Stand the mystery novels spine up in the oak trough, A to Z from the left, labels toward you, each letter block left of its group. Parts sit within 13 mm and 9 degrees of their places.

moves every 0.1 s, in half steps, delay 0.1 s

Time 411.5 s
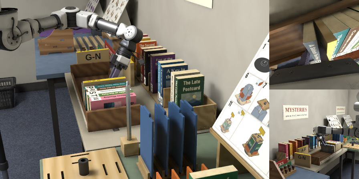C521 R470634612454585474526485405033e423573678

hold
hold
hold
R498480504
R497458508500500498505
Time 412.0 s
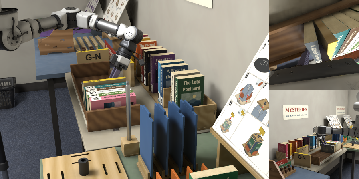C521 R470633612454585474526485405034e422572678

R498450520500500496500
R500456534503498492500
R503474559508496481500
R504492581512496471500
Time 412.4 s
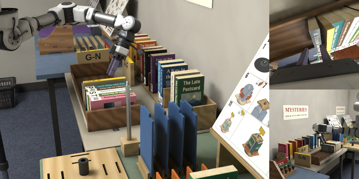C521 R470624620462589476526486405038e416566682

R504498595512496467500
R506500597512496467500
R508500598514496467500
R508498598514496467500
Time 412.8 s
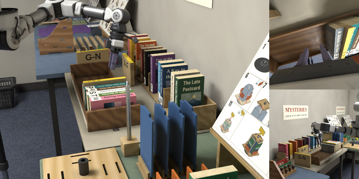C521 R471624641485598484526488404038e399562690

R506496597512496465500
R506496597512496465500
R506496597514496465500
R508496598514496465500
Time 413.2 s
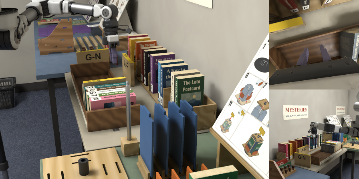C521 R473623662511599493526491404038e381561695

R508496600512496465500
R506494599512496467500
R506492597514496467500
R506492597514498465500
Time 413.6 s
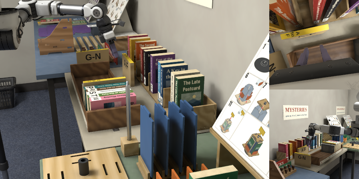C521 R474622683535594503526494404038e365565697

R506492599514498465500
R506492599514498465500
R506490597514498465500
R506490597514498465500
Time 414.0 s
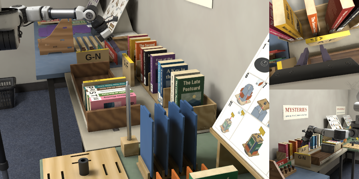C521 R476620704557581513526497404038e351574696

R504490599512498465500
R504490597512498465500
R502488595514498465500
R503488589514498467500
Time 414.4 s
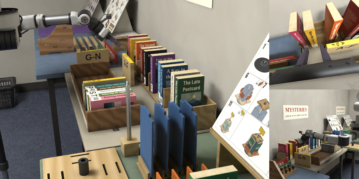C521 R476618725575563520526499404038e344586694

R501490571509500475500
R502494547506500483500
R501498524505498491500
hold
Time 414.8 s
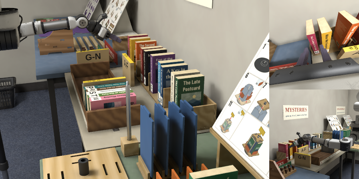C521 R477617736583551524527501404038e343592693

hold
hold
R522514505498500500500
R543526509
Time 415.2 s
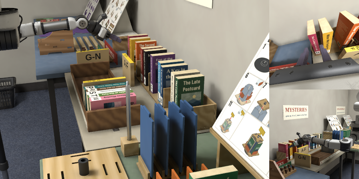C521 R478617737583551524527501404038e344593693

R557534513498498498500
R555534515500498498496
R547530514
R537522511
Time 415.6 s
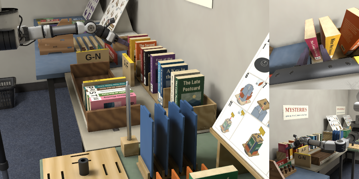C521 R490625740583550524528500404035e355596695

R521512507
hold
hold
R500500500500500500488
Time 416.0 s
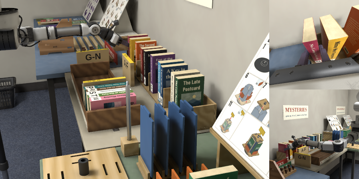C521 R492626740583550524528500404034e358597695

hold
hold
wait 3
R496476498497500506500
R490450497494500513500
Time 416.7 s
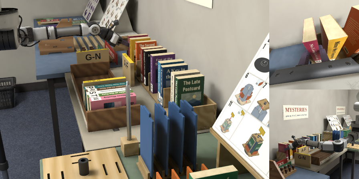C521 R492625740582552524528500404032e358596695

R481418494493500521500
R471406492493500525500
R465414490492500529500
R463432489492500533500
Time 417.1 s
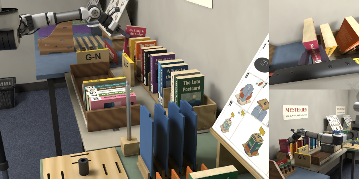C521 R486608739570568520528500404032e360578697

R461442489492500535500
R461444489490500535500
R459444489490500535500
R460446485490500535500
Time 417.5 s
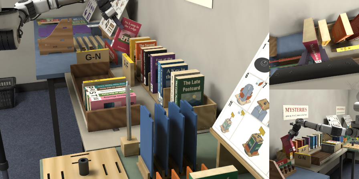C521 R478596736549586514528500404032e366562696

R461454477490500535500
R464464461490500535500
R472484436490500535500
R478502415488500533500
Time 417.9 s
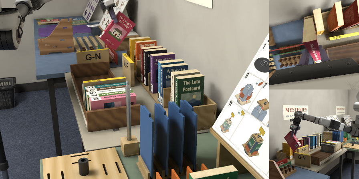C521 R470589727524597506528499404032e373551693

R488518400487502527500
R493530394489502523500
R497536391489502521500
R497536391489502521500
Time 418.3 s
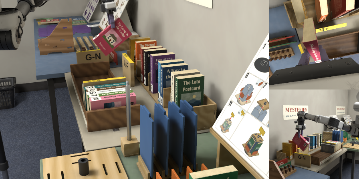C521 R469595705506600498528496404032e376549692

R497536393487502521500
R497536393488502519500
R497534393490502519500
R497534393489502521500
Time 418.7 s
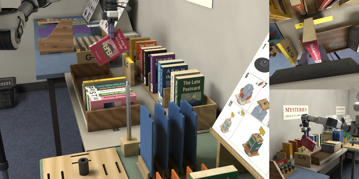C521 R468602682492599490527493404032e382550692

R497534393489502521500
R499534395489502521500
R499532395489502521500
R499532393490504519500
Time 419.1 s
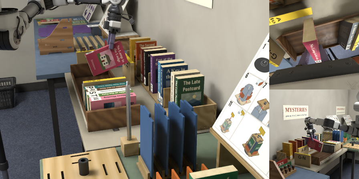C521 R468610659477596483527489404032e393553690

R497532393490504519500
R497532395489504521500
R498530399489504521500
R500528403490504519500
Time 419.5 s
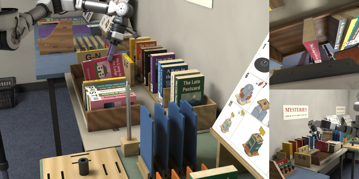C521 R467618637462590477526486404032e406558686

R499520423490502515500
R498514447493502509500
R499506474
R499500492500500502500
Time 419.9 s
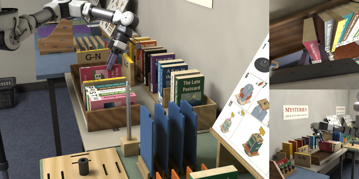C521 R467622624456586474525484405032e413562682

hold
hold
R503518490
R506538481500500502500
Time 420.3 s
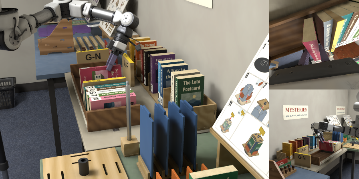C521 R467623624456586474526484405032e414562682

R507542479
R504534484
R501526490
R501522494500500500510
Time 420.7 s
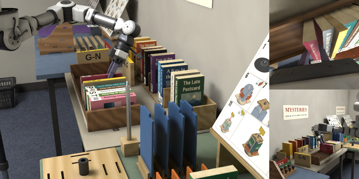C521 R468631620455585474526485405032e417566681

R502512498500500500505
hold
R502504500
hold
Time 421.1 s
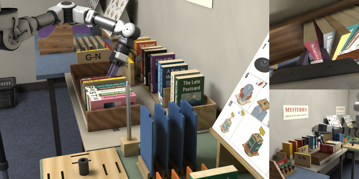C521 R468633620455586474526485405037e418567681

hold
hold
hold
hold
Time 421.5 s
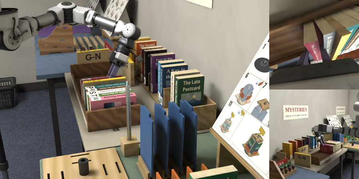C521 R468633620455585474526485405037e418567681

R498478504
R499456508500500500505
R505450507503498494500
R512458503506498487500
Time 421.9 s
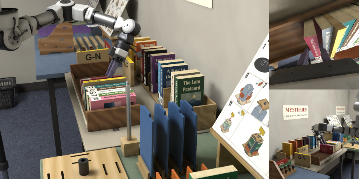C521 R469626621457586474526485405037e416563681

R523476497509496477500
R533492492512496469500
R540500489512496465500
R540500489513494463500
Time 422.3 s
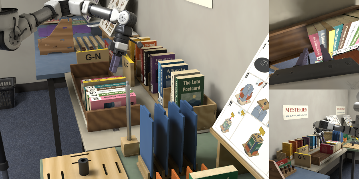C521 R475623619476595481526487404042e414557681

R537500491515494464500
R537498491515496464500
R539498491515496464500
R539496491513496463500
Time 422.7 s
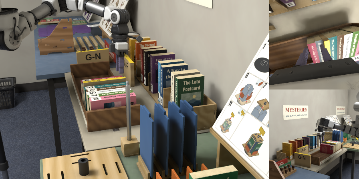C521 R483622617503600491526490404042e412551680

R537496491513496463500e496490498
R537496491515496464500e501512504
R539494491515496462500e506512501
R539494491515498462500e507494493
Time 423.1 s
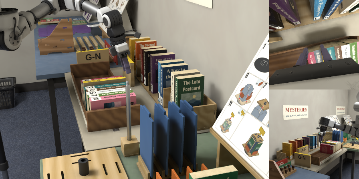C521 R492621615531595502527493404042e413551680

R537494491515498464500
R537492491513498463500e515508492
R537492491513498463500e518530498
R537492491515498464500e523528495
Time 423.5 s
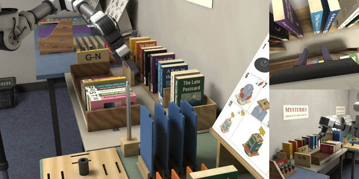C521 R500620613555583511526496404042e415552678

R537490491515498464500e524514489
R537490491515498464500
R535492490515500464500
R533490492514500465500
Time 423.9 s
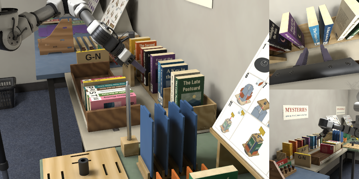C521 R508618611575564520526499404042e421556675

R525490493511500473500
R517492494506500481500
R508498497503500488500
hold
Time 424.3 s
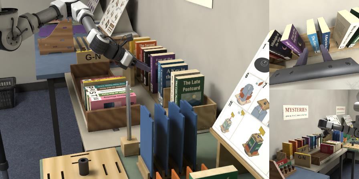C521 R512616610583550523526500404042e424558673

hold
hold
R523512507500498500500e509504493
R547526512e518514488
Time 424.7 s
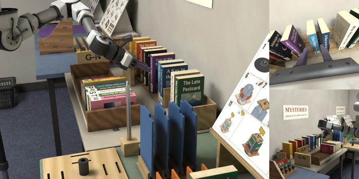C521 R514617610583550524527501404042e425559673

R557534515500498500500
R555532515500498500496
R549528514
R539522511
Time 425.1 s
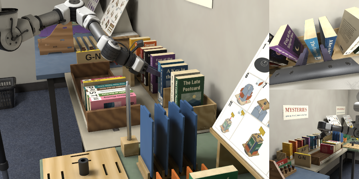C521 R525624614583550525528501404042e430564670

R521514507
R508504503
hold
R500498500500500500487
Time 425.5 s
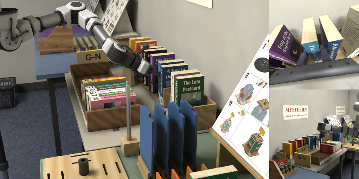C521 R528626614583550525528501404038e430566670

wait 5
R500498500
hold
hold
R494474497499500506500e494472501
R488448497497500512500e486448502
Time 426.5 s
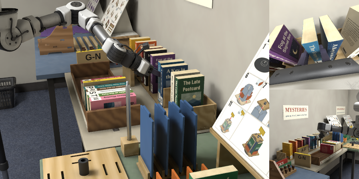C521 R528624614582552524528501404035e430564670

R480420496494500517500e478430501
R473408493493500525500e474430501
R467414490492500531500e479460505
R463430489492500533500e485482506
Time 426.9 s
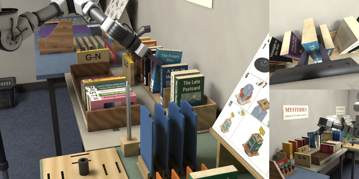C521 R522607613570568521528501404035e425551670

R461444489490500533500e490480501
R459446489490500533500
R459444487490500533500e501484492
R459446489490500533500e511506493
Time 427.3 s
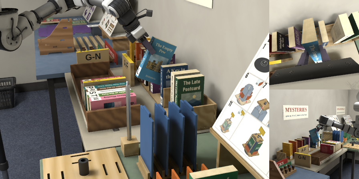C521 R513596610549586515528501404035e424547669

R459452493490500535500e511508493
R456458501490502535500
R451464508490500535500
R445472517488500535500
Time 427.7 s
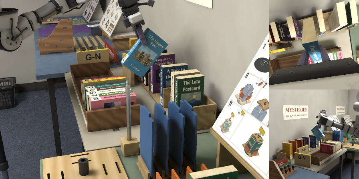C521 R504587610525597507527500404035e426548668

R442484529486500535500
R439492539486500535500e475502523
R436496543486502535500e471504527
R434496546486502535500
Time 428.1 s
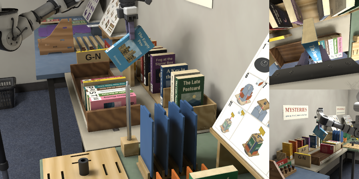C521 R491584617500600496527496404035e421548672

R434498548486502535500e473512527
R434500548485502536500e467498524
R436500547485504536500e467498522
R436506547486504535500e467502522
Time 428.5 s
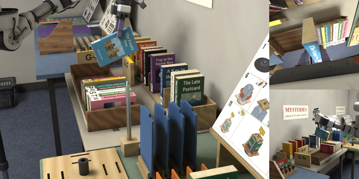C521 R477584627475596485526492404034e414549678

R443538539486504531500e469508522
R452568530487502527500e473514521
R468592516490502519500e485534520
R483600504493500509500e496532514
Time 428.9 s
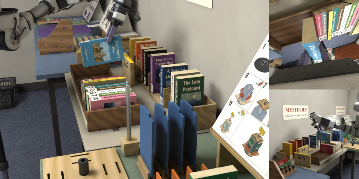C521 R467597633457588478526488404035e409553683

R492602499493500505500e499522508
R492596499496500503500
R494576497496500503500
R496550498
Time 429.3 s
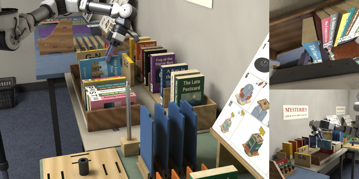C521 R465618633455586474526485405035e409560685

R498524500
hold
hold
hold
R501520490498502502500
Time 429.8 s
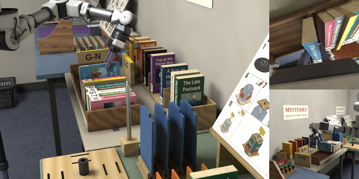C521 R465621633455585474526485405035e409561685

R504540480498502504500
R505546476498502504500
R504538480
R501528488498500502500
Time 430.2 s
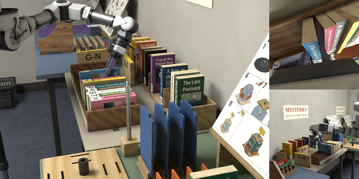C521 R466629629454585474525484404035e413567684

R500522496500500502510
R500512498500500500504
hold
hold
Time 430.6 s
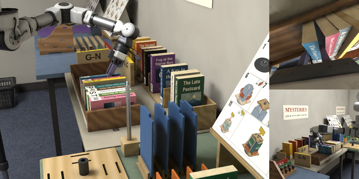C521 R466633628453584474525484404035e414568683

R500502498498500500500
R500500500
hold
hold
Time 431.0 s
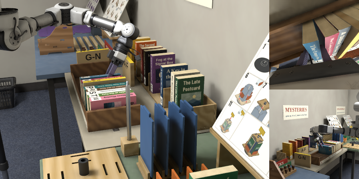C521 R466633628453584473525484405039e414569684

hold
R498480504
R497458508500500500497
R501450512503500494500
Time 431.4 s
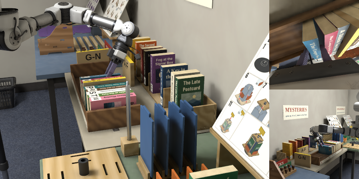C521 R465629628453584473525483405039e413566684

R506456515505498489500
R516474518506496481500
R523492523509496473500
R525500523512494467500
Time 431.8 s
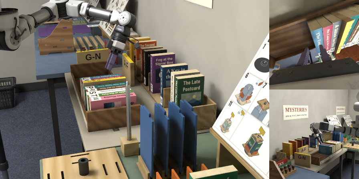C521 R468623632466591477525485404036e407561686

R525500523514494465500
R525498525512494465500
R527498525512496465500
R527498525514496465500
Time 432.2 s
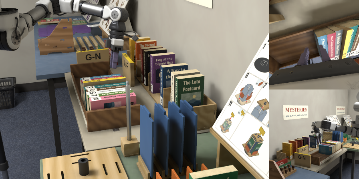C521 R474623638491599485525488404036e399556688

R527498525514494465500
R525496525512496467500
R527496525512496467500
R527496525512496465500
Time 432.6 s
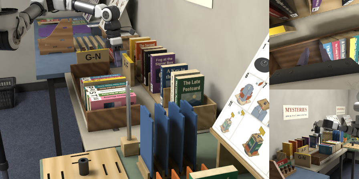C521 R480622643516599495526491404036e392554690

R525494523512496465500
R525494525514498465500
R527494525514498465500
R527492525512498465500
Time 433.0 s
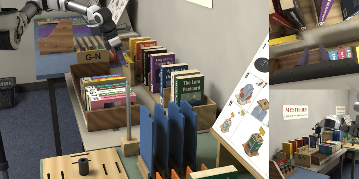C521 R486621649541591506526494404036e385553692

R525492525512498465500
R523492525514498465500
R523492523514498465500
R525490525512498465500
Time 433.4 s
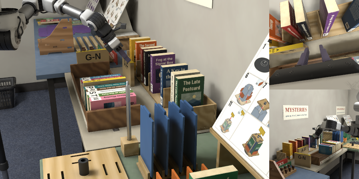C521 R491619654562577515526497403036e380556694

R525490525512498465500
R523490525512498465500
R521490523512498467500
R516490516511500475500e485542508
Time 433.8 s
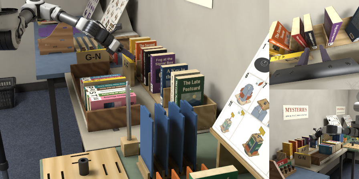C521 R496617659579558521527499404036e376567696

R511492511508500483500e489526505
R505496507
hold
hold
